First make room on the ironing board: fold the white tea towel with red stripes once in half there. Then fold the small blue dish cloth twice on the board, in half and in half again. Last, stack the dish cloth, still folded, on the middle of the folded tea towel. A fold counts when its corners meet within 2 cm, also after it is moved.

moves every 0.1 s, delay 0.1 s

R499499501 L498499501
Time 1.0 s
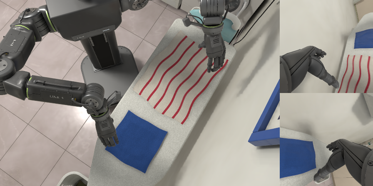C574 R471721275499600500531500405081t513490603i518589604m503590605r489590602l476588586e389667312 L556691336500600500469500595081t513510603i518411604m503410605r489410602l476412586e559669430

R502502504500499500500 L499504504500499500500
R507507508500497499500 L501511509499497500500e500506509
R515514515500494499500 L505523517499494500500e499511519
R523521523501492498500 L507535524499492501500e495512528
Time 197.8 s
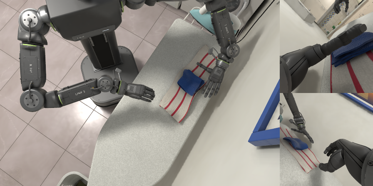C574 R506749318560579487577438484032t513517604i518561605m503562605r490562602l477564592e389728307 L581776336479589460541546579081t603497527i522380582m504372587r485378582l466397572e568709423

hold
L500498504500502500500
L502496508500503500500
L504494512500504500500
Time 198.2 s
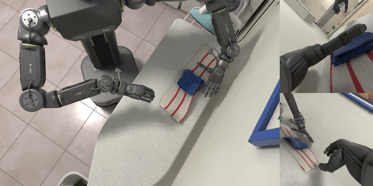C574 R506749318560579487577439484032t513517604i518561605m503562605r490562602l477564592e389728307 L581775337478589460543546578081t603497527i522380582m504372587r485378582l466397572e568709423

L505494514500504500500
L505494514500504500500
L504495513500504500500
L502496508
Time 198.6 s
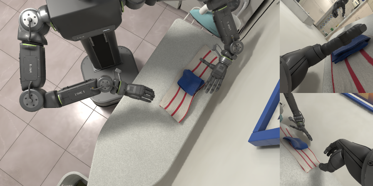C574 R506749318560579487577439484032t513517604i518561605m503562605r490562602l477564592e389728307 L583774341476589461546546576081t603497527i522380582m504372587r485378582l466397572e568708424

hold
hold
L499499501
hold
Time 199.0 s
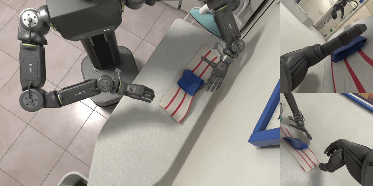C574 R506749318560579487577439484032t513517604i518561605m503562605r490562602l477564592e389728307 L584773342475589461547546575081t603497527i522380582m504372587r485378582l466397572e568708425

Li499505506
Li498508509
Li497507508
Li498516512
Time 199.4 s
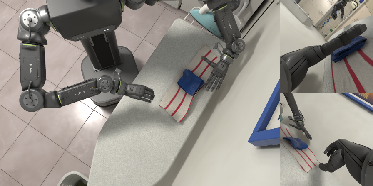C574 R506749318560579487577439484032t513517604i518561605m503562605r490562602l477564592e389728307 L584773342475589462547546575081t603497527i520387589m504372587r485378582l466397572e568708425

Li499517511
Li500518510
Li500519507
Li499520506
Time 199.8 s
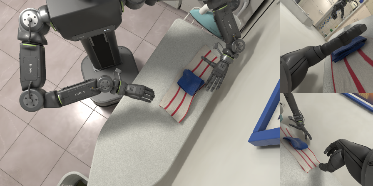C574 R507749318560579487577439484032t513517604i518561605m503562605r490562602l477564592e389728307 L584773342475589462547546575081t603497527i519409603m504372587r485378582l466397572e568708425

Li499520504
Li499520501
Li499514500
Li500509499
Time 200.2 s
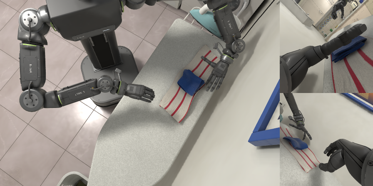C574 R506749318560579487577439484032t513517604i518561605m503562605r490562602l477564592e389728307 L584773342475589462547546575081t603497527i518432606m504372587r485378582l466397572e568708425

hold
hold
L499501500
L499503500
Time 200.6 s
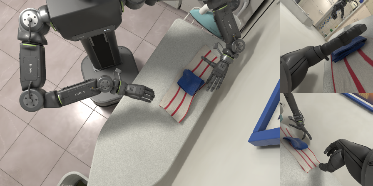C574 R506749318560579487577439484032t513517604i518561605m503562605r490562602l477564592e389728307 L584773342475589461547546575080t603497527i518438605m504372587r485378582l466397572e568708425

L498505500
L498506501
L499506501
L499505501
